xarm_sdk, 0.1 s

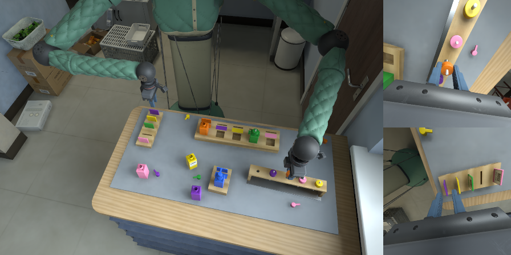R 496 -161 140, 0 0 -100, 98 -20 0, 24. L 877 449 124, 0 0 -100, 100 -9 0, 27. Base. Camera 1351 106 1159, -56 -6 -82, -3 100 -5
right.set_servo_cartesian([496.2, -161.3, 140.1, 179.9, 0.1, 78.5])
right.set_gripper_position(183)
left.set_servo_cartesian([876.6, 449.4, 124.3, 179.8, 0.1, 85.0])
left.set_gripper_position(206)
base.move(0.0, 0.0, 0.0)

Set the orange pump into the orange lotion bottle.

right.set_servo_cartesian([496.2, -161.3, 140.4, 179.9, 0.1, 78.5])
left.set_servo_cartesian([876.2, 448.9, 152.5, 179.9, 0.1, 85.0])
left.set_gripper_position(154)
